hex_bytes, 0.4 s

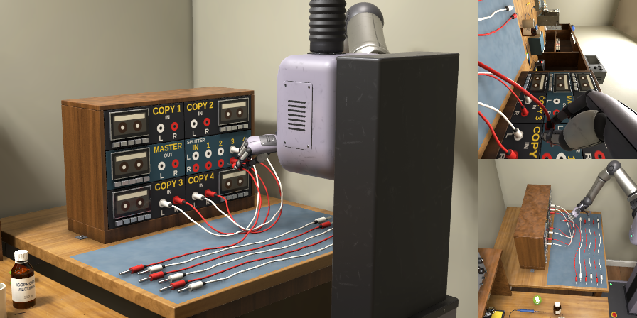R 4 370 1806, -57 70 43, -80 -37 -47, 1, tips 10 30 105, 13 50 107, 5 38 53, -8 37 47. Base. Camera 1334, 0 19 98, 100 0 0

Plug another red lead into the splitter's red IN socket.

71C8EAA526F385674AFFF7E57948437DF865841800800800800800800800800800
